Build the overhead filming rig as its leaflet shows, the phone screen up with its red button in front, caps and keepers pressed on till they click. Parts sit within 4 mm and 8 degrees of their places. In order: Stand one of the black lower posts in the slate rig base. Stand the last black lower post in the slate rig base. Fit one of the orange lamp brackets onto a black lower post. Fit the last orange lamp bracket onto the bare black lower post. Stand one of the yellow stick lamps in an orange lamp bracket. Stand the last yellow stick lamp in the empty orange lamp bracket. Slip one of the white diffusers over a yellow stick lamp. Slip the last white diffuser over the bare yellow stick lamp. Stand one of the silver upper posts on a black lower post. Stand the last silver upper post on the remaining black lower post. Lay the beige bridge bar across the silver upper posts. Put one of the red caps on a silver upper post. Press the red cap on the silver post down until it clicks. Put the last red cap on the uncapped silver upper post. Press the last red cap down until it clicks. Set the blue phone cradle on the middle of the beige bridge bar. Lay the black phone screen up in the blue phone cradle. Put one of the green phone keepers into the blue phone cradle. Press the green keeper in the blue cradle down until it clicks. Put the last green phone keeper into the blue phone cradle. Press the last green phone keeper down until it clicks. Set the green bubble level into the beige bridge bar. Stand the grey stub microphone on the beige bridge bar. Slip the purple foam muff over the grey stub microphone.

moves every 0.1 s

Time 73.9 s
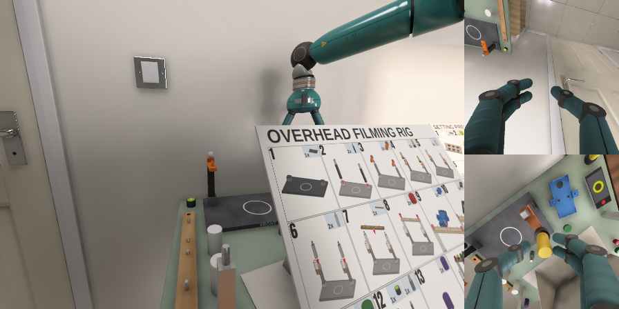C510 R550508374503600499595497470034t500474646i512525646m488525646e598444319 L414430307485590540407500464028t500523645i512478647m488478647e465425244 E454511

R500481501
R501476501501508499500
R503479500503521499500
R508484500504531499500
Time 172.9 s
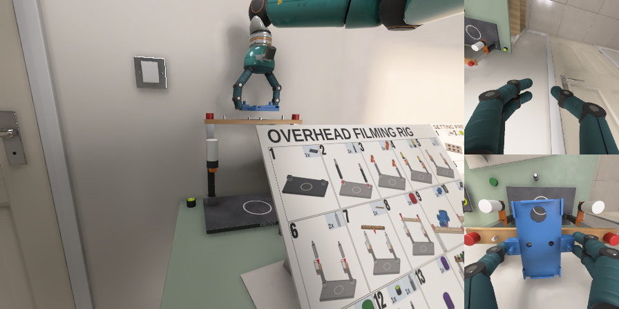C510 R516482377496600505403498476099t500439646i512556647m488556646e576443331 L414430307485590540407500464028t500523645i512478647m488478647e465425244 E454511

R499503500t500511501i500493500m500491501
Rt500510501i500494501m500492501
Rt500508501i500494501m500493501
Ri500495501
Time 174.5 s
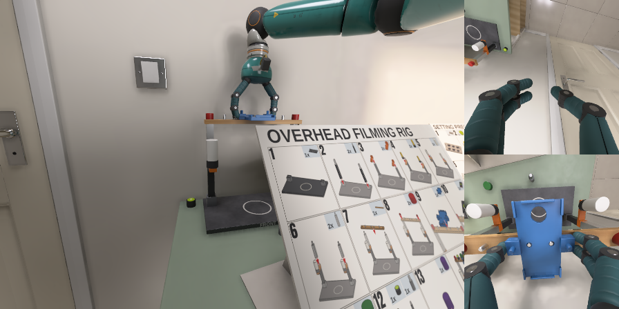C510 R515487377496600502402496478099t500440646i512556647m488556647e575445332 L414430307485590540407500464028t500523645i512478647m488478647e465425244 E454511

hold
Rt500509501i500493501m500492501
Rt500503500i500498500m500497500
Rt500499500i500501500m500501500
Rt500498500i500502500m500502500
R500500500t500497500i500503500m500503500
Rt500496500i500504500m500504500
Rt500495500i500506500m500506500
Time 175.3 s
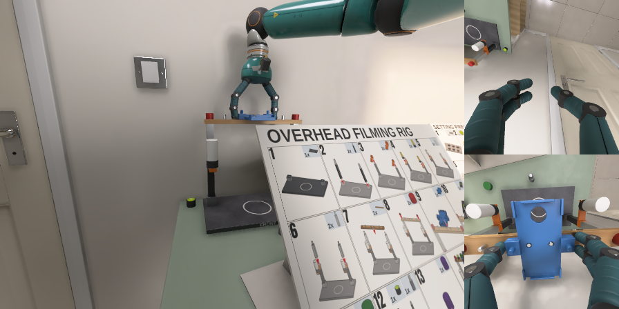C510 R515487377496600502402496478109t500435645i512560647m488560647e575445332 L414430307485590540407500464028t500523645i512478647m488478647e465425244 E454511

Rt500498500
hold
Rt500501500
Rt500501500
hold
R500499500
hold
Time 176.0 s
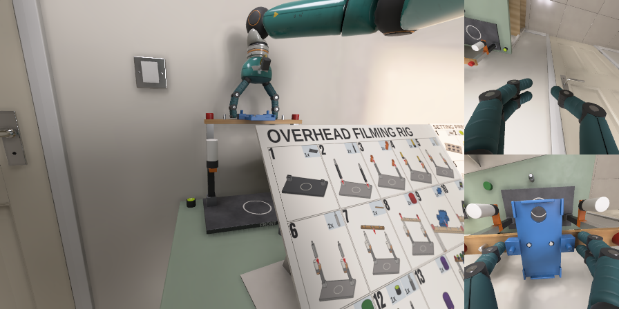C510 R515487377496600502402496478113t500434645i512564647m488564647e575445332 L414430307485590540407500464028t500523645i512478647m488478647e465425244 E454511

R500498500
R500493500
R500489500
R500488500
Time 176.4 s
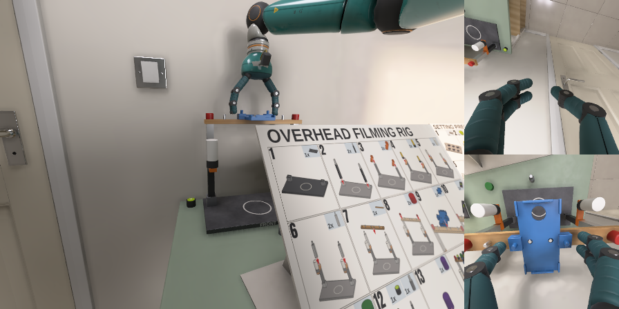C510 R515484377496600502402496478113t500434645i512564647m488564647e575444332 L414430307485590540407500464028t500523645i512478647m488478647e465425244 E454511

R500490500
R500494500
hold
hold
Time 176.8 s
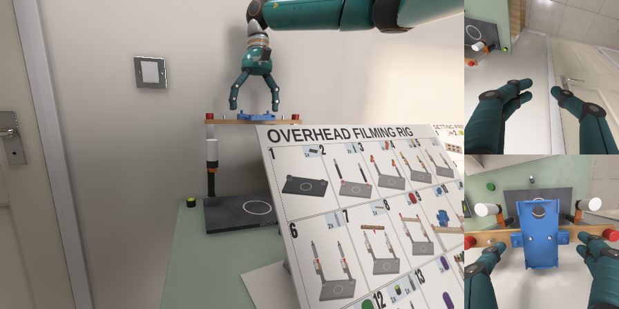C510 R515482377496600502402496478113t500434645i512564647m488564647e574444332 L414430307485590540407500464028t500523645i512478647m488478647e465425244 E454511

R507492498t500505500i500497500m500496500
R517485495500500501500t500512500i500489500m500488500
R530485492t500512500i500489500m500488500
R541491490500500501500t500508500i500489500m500488500
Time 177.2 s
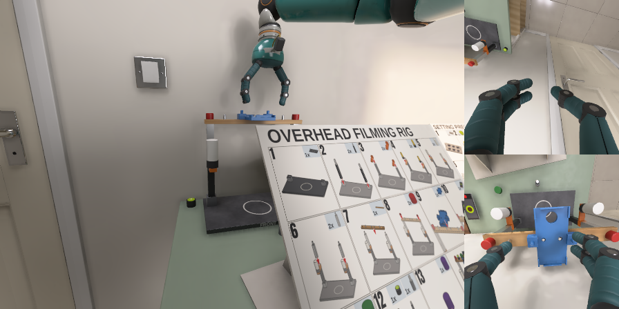C510 R524477375494600502403495478091t500445645i512554647m488553647e580442329 L414430307485590540407500464028t500523645i512478647m488478647e465425244 E454511

R552500490t500505500i500489500m500489500
R559507491499500499500t500504500i500491500m500495500
R561513493t500506500i500496500m500495500
R560518494499500499500t500502500m500499500
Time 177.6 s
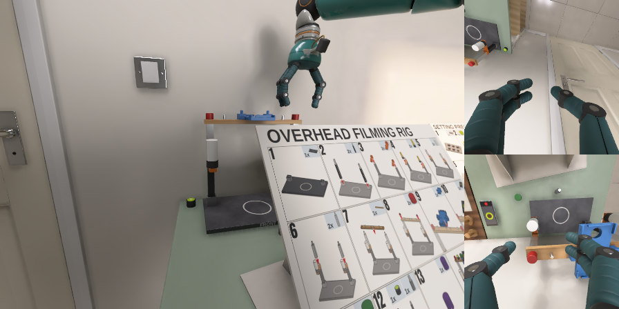C510 R549481372495600502402496478077t500451646i512545647m488545647e597442318 L414430307485590540407500464028t500523645i512478647m488478647e465425244 E454511

R559523496499500499500t500504501i500494500m500492500e531502472
R557527498499500499500t500501500i500498500m500499500
R554534500t500504500
R550539502499500500500t500509499i500494499m500495499
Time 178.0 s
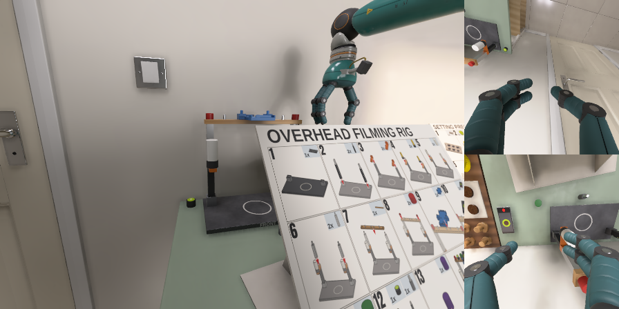C510 R573494371496600501402496478071t500454646i512542647m488542647e609443306 L414430307485590540407500464028t500523645i512478647m488478647e465425244 E454511

R545543504499500499500t500502500i500501500m500501500
R541547505
R538550505500500498500e503504498
R536552505501500497500t500499500e500505502
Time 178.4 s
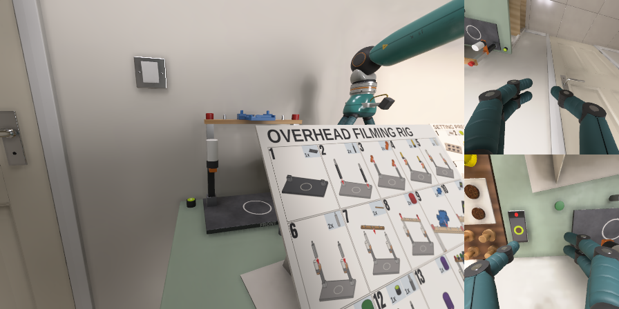C510 R591515373497600500402498478070t500456646i512543647m488543647e612443303 L414430307485590540407500464028t500523645i512478647m488478647e465425244 E454511

R532552505501500497500e497505507
R531552504501500497500e494505511
R527548503e492505513
R524545501500500499500e490507516
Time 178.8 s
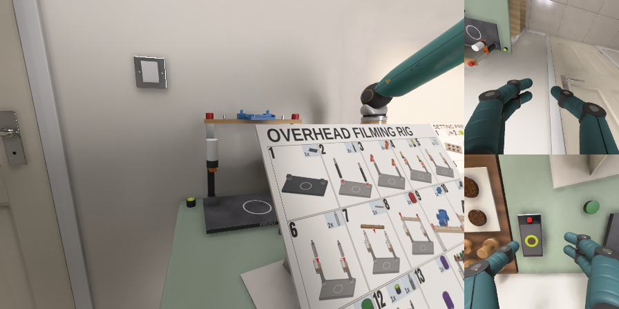C510 R603536375501600500402501478070t500456646i512543647m488543647e609445307 L414429307485590540407500464028t500523645i512478647m488478647e465424245 E454511

R519537501500500500500e488505517
R515531501500500501500
R512526500
R507519500
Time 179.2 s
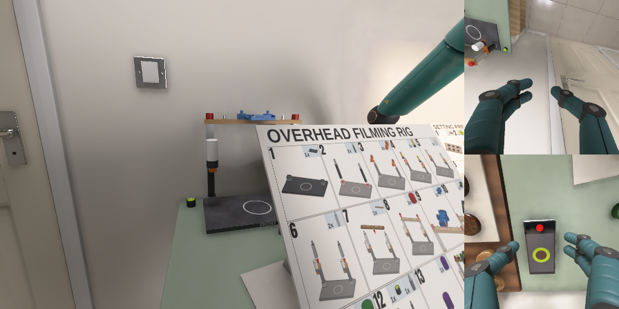C510 R609549376500600500402500478070t500456646i512543647m488543647e604448314 L414430307485590540407500464028t500523645i512478647m488478647e465425244 E454511

R504510500500500500500
R501503500
hold
hold
R500505499500501501500
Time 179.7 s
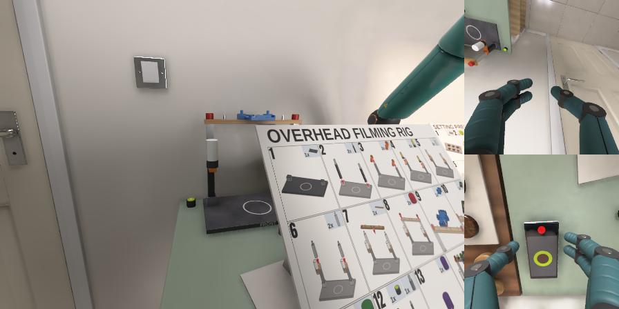C510 R610551376500600500402500478070t500456646i512543647m488543647e603449316 L414429307485590540407500464028t500523645i512478647m488478647e465425244 E454511

R500510499
R500511499
R499509499
R500505499
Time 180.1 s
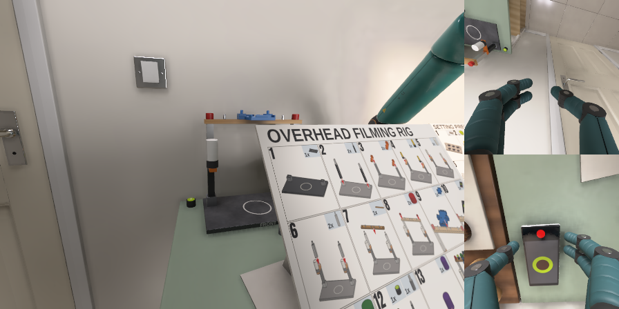C510 R610555375499600500402499479070t500456646i512543647m488543647e601450318 L414430307485590540407500464028t500523645i512478647m488478647e465425244 E454511

hold
hold
Rt500504500i500496500m500496500
Rt500510500i500490500m500495500
Rt500505500i500495500m500495500
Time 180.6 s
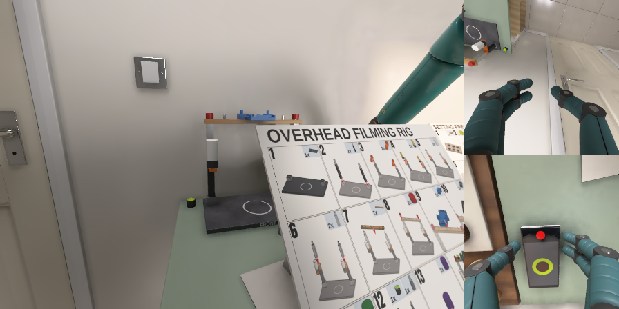C510 R609556375499600500402499479063t500459646i512539647m488540647e601450318 L414429307485590540407500464028t500523645i512478647m488478647e465425244 E454511

Rt500505500i500495500m500495500
Rt500500499i500496500m500495500
Rt500505499i500496499
Rt500517497i500488498m500489498
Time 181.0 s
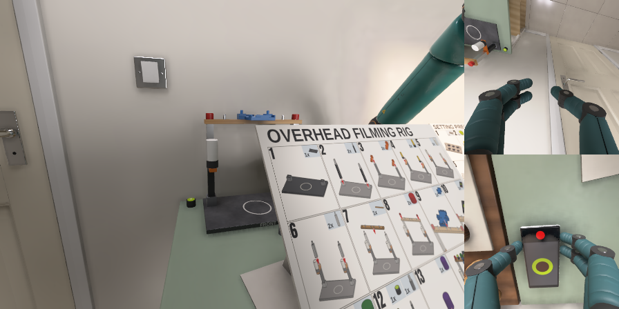C510 R609556375499600500402499479057t500462645i512535647m488536647e601450318 L414429307485590540407500464028t500523645i512478647m488478647e465425244 E454511

Rt500528493i500481496m500482496
R500498500t500527492i500480495m500481495
R498490500499500500500t500524493m500482496
R495479501t500520495i500483497m500484497
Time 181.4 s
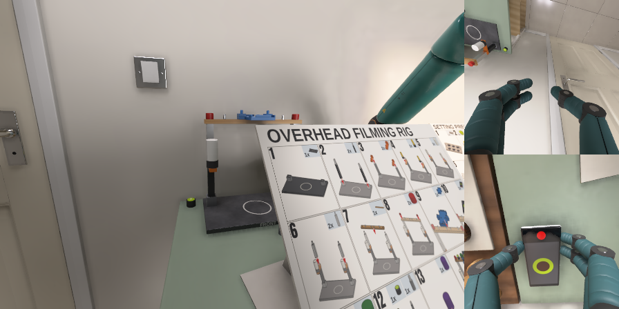C510 R609554375499600499402499479053t500465645i512535646m488535647e601449317 L414430307485590540407500464028t500523645i512478647m488478647e465425244 E454511

R490468502499501500500t500518496i500485497m500486497
R484460502498500501500t500516497i500486498m500487498
R478454503497500501500t500515497i500487498m500489498
R474450503497500500500t500514497
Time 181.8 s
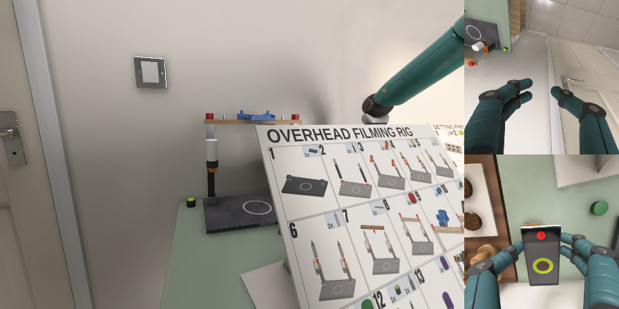C510 R603538376498600497402497479054t500464645i512535647m488535647e606446311 L414429307485590540407500464028t500523645i512478647m488478647e465425244 E454511

R472447503498500500500i500488498m500490498
R471447503499500501500
R470447502501500502500
R469448501503500502500
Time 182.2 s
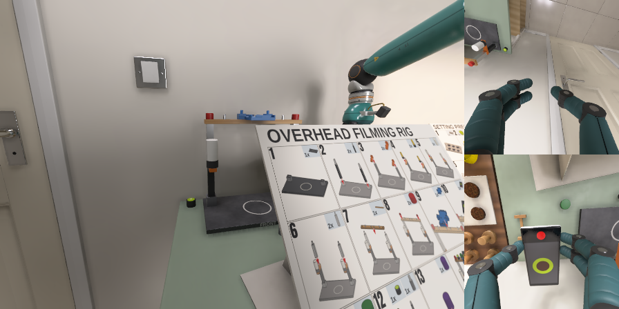C510 R590514377497600496402496479054t500464645i512535647m488535647e608443307 L414430307485590540407500464028t500523645i512478647m488478647e465425244 E454511

R469448500504500502500
R467449500505500502500
R466450499505500501500
R464452498504500501500e494501508
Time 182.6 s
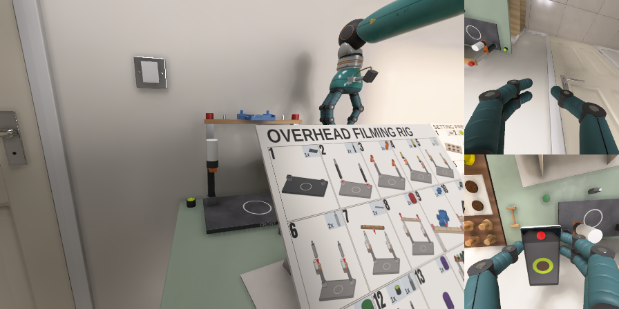C510 R577492376495600503402496479054t500464645i512535647m488535647e608441306 L414430307485590540407500464028t500523645i512478647m488478647e465425244 E454511

R458457496503500501500e489503515
R452464495
R447476494
R443485494500500501500
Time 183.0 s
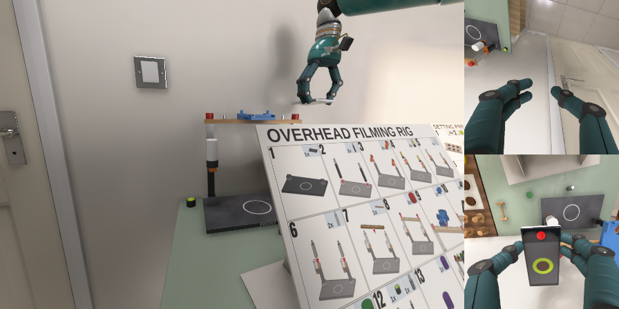C510 R557476374494600505402496479054t500464645i512535647m488535647e602442314 L414429307484590540407500464028t500523645i512478647m488478647e465424244 E454511

R441492494500500502500
R442496494
R447500494499500501500
R454503495
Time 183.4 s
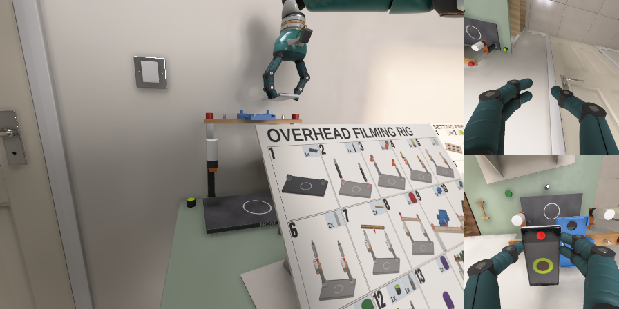C510 R532474371493600505402494479054t500464645i512535647m488535647e590442323 L414429307484590540407500464028t500523645i512478647m488478647e465424244 E454511

R461506497498500499500e473499515
R468509499498499498500
R478511500499499498500
R488513500499500498500
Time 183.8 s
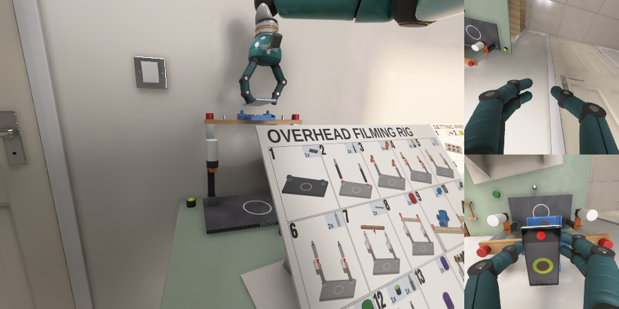C510 R519478370496600502402496479054t500464645i512535647m488535647e580443329 L414430307485590540407500464028t500523645i512478647m488478647e465425244 E454511

R495508500
hold
hold
hold
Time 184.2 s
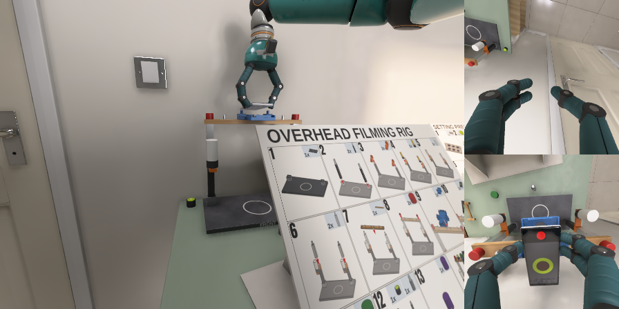C510 R517480370497600502402497479054t500464645i512535647m488535647e579443330 L414430307485590540407500464028t500523645i512478647m488478647e465425244 E454511

R500501499
R500503499
R500504499
R500505499
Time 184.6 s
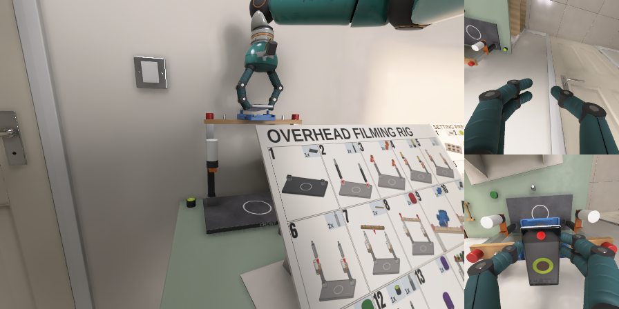C510 R517482370497600502402497479054t500464645i512535647m488535647e579443330 L414430307485590540407500464028t500523645i512478647m488478647e465425244 E454511

R500505499
R500505499
R500505500
R500505500
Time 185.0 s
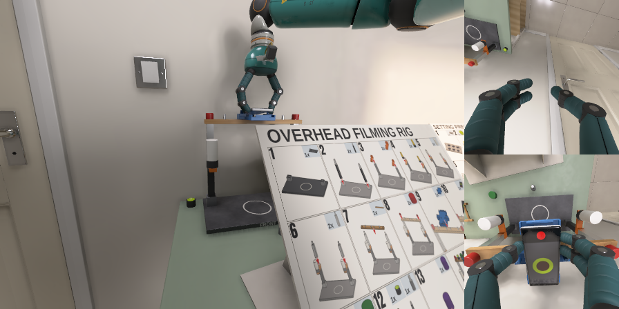C510 R517484370497600502402497479054t500464645i512535647m488535647e580444329 L414430307485590540407500464028t500523645i512478647m488478647e465425244 E454511

R500504500
hold
hold
hold
Rt500507499i500494499m500495499
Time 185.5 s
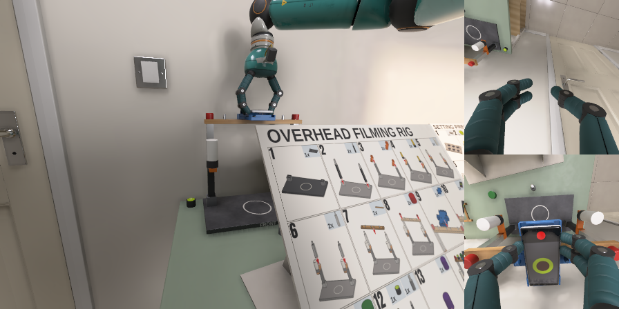C510 R517485370497600502402497479054t500464645i512535647m488535647e580444329 L414430307485590540407500464028t500523645i512478647m488478647e465425244 E454511

Rt500499500i500499500m500499500
Rt500499500i500501500m500501500
Rt500498500i500503500m500503500
Rt500497500i500504500m500504500
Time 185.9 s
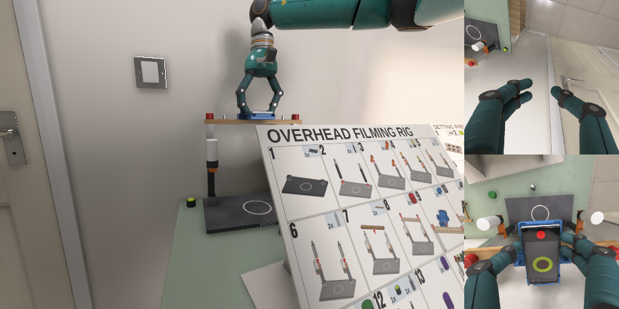C510 R517485370497600502402497479059t500462646i512537647m488537647e580444329 L414430307485590540407500464028t500523645i512478647m488478647e465425244 E454511

Rt500495500i500506500m500506500
Ri500504500m500504500
hold
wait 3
R500499500
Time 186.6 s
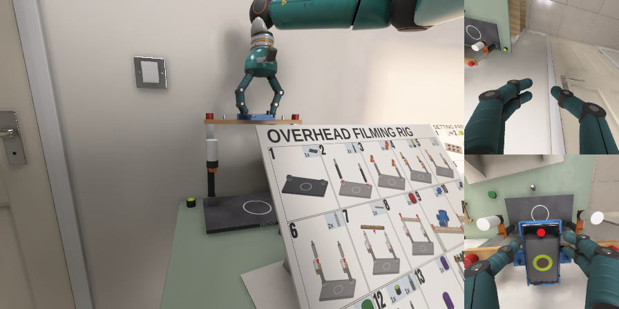C510 R517485370497600502402497479067t500457646i512542647m488542647e580444329 L414430307485590540407500464028t500523645i512478647m488478647e465425244 E454511

hold
R500498500
R500494500
R500487500
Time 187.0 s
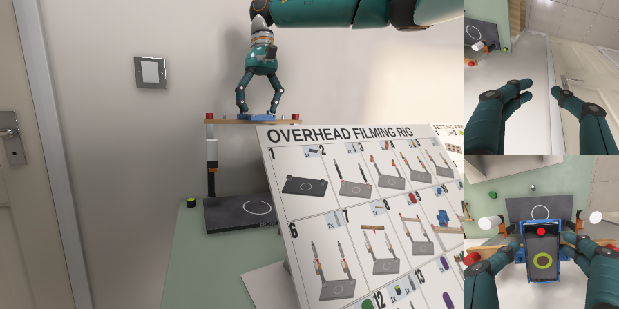C510 R517483370497600502402497479067t500457646i512542647m488542647e580444329 L414430307485590540407500464028t500523645i512478647m488478647e465425244 E454511

R500483500
R500483500
R500488500
hold
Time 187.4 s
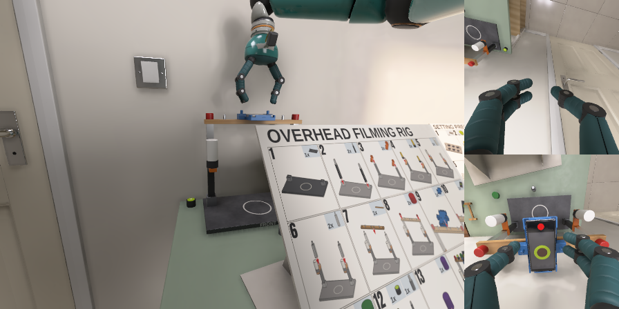C510 R517477370496600502402497479067t500457646i512542647m488542647e578443330 L414430307485590540407500464028t500523645i512478647m488478647e465425244 E454511

R500499501
hold
R500500500
R505497498500497503500t500508500i500492500m500492500
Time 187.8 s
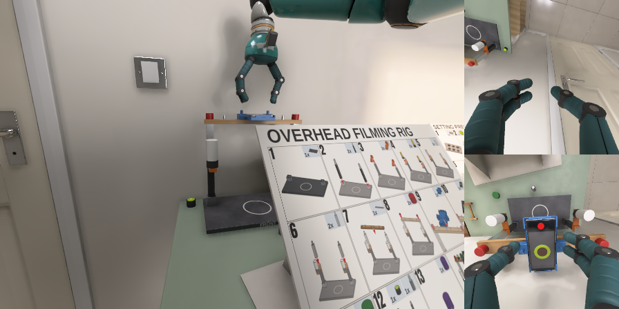C510 R517477370496600502402497478067t500457646i512541647m488542647e578443330 L414430307485590540407500464028t500523645i512478647m488478647e465425244 E454511

R514492496500491509500t500503500i500498500m500498500
R527492495500486514500t500513498i500490499m500490499
R539497494500483516500t500505500i500495500m500495500
R549506494500482512500t500505500i500495500m500495500
